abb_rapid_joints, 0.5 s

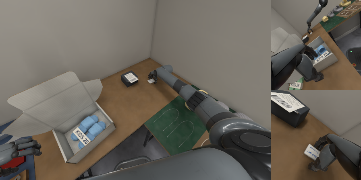R joints 42 35 -36 52 55 -42 -4, 731 -312 837, 2 0 -100, 96 27 2, 58, tips 16 9 124, 27 84 125, 6 84 125, -16 84 121. L joints -62 45 54 143 109 -75 -57, 241 387 1021, 4 -6 -100, -59 81 -7, 60, tips 17 -9 123, 27 -85 125, 6 -85 124, -16 -85 121. Torso joints 726. Base. Head -12 50. Camera 125 -16 1476, 63 -13 -77, -21 -98 0
T_ROB_R: MoveAbsJ [42.1,35.0,-36.4,52.4,55.1,-41.6,-4.5], vmax, fine, tool0;
T_ROB_R: g_MoveTo 58.4;
T_ROB_R: Set_thumb [16.4,9.2,123.6];
T_ROB_R: Set_index [26.9,84.1,125.0];
T_ROB_R: Set_middle [5.6,84.0,124.5];
T_ROB_R: Set_ring [-15.9,83.7,121.0];
T_ROB_L: MoveAbsJ [-61.6,44.5,54.1,143.5,109.2,-74.9,-56.9], vmax, fine, tool0;
T_ROB_L: g_MoveTo 59.9;
T_ROB_L: Set_thumb [16.9,-8.5,123.4];
T_ROB_L: Set_index [27.0,-84.7,124.7];
T_ROB_L: Set_middle [5.6,-85.1,124.3];
T_ROB_L: Set_ring [-16.0,-85.1,121.1];
Set_torso [725.9];
Set_base [0.0,0.0,0.0];
Set_head [-12.0,50.1];

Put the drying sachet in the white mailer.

T_ROB_R: MoveAbsJ [42.1,35.0,-36.4,52.5,55.1,-41.6,-4.4], vmax, fine, tool0;
T_ROB_R: g_MoveTo 25.5;
T_ROB_R: Set_thumb [17.4,26.9,121.8];
T_ROB_R: Set_index [26.3,71.9,124.0];
T_ROB_R: Set_middle [5.6,74.2,123.6];
T_ROB_R: Set_ring [-14.9,72.7,121.0];
T_ROB_L: g_MoveTo 60.4;
T_ROB_L: Set_thumb [17.0,-8.1,123.3];
T_ROB_L: Set_index [26.8,-85.3,124.7];
T_ROB_L: Set_middle [5.6,-85.3,124.3];
T_ROB_L: Set_ring [-15.9,-84.7,121.1];
Set_base [-0.2,0.0,0.0];
Set_head [-11.9,49.9];
